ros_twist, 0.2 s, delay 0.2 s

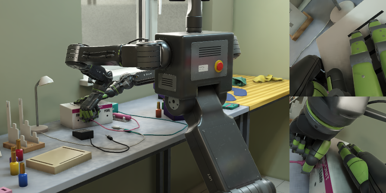R 548 133 54, -2 39 -92, 43 83 35, 29, tips 55 104 75, 27 143 97, 4 153 103, -18 145 97, -40 123 85. L 491 192 29, -1 -18 -98, 0 -98 18, 0, tips 14 -37 104, 18 -59 109, 7 -45 63, -10 -43 56, -22 -42 51. Base. Camera -1299 1276 573, 77 -60 -20, -62 -79 0

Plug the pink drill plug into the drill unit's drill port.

right_twist: {linear: {x: 0.002, y: 0.000, z: -0.001}, angular: {x: 0.00, y: 0.01, z: 0.00}}
right_gripper: {position: 0.027}
right_thumb: {thumb_x: 0.000, thumb_y: 0.000, thumb_z: 0.000}
right_index: {index_x: 0.000, index_y: 0.000, index_z: 0.000}
right_middle: {middle_x: 0.000, middle_y: 0.000, middle_z: 0.000}
right_ring: {ring_x: 0.000, ring_y: 0.000, ring_z: 0.000}
right_little: {little_x: 0.000, little_y: 0.000, little_z: 0.000}
left_twist: {linear: {x: -0.005, y: -0.003, z: -0.005}, angular: {x: 0.00, y: 0.00, z: 0.00}}
left_gripper: {position: 0.000}
left_thumb: {thumb_x: 0.000, thumb_y: 0.000, thumb_z: 0.000}
left_index: {index_x: 0.000, index_y: 0.000, index_z: 0.000}
left_middle: {middle_x: 0.000, middle_y: 0.000, middle_z: 0.000}
left_ring: {ring_x: 0.000, ring_y: 0.000, ring_z: 0.000}
left_little: {little_x: 0.000, little_y: 0.000, little_z: 0.000}
cmd_vel: {linear: {x: 0.000, y: 0.000}, angular: {z: 0.00}}
